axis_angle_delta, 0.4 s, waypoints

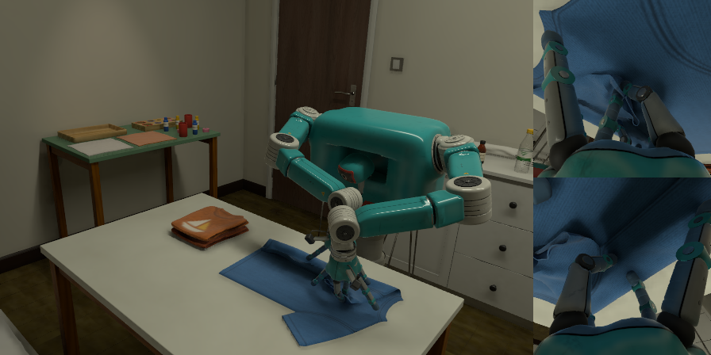R 408 121 18, 2 0 -100, -100 -7 -2, 21, tips 0 -18 123, 95 0 110, 0 17 123, -90 0 114. L 500 197 26, -17 0 -98, 98 10 -17, 0, tips 0 6 125, 86 0 117, 0 -5 128, -85 0 118. Base. Camera 1326 646 655, -71 -62 -33, -66 75 3

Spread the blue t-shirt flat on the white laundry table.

right position: 0.0 0.0 -0.2; gripper: 2.2; thumb: 0.0 0.0 0.0; index: 0.2 0.0 -0.1; middle: 0.0 0.0 0.0; ring: -0.4 0.0 -0.3
left gripper: 0.0; thumb: 0.0 -2.0 -1.2; index: 0.0 0.0 0.0; middle: 0.0 3.0 -1.9; ring: 0.0 0.0 0.0
base: 0.0 0.0 0.0
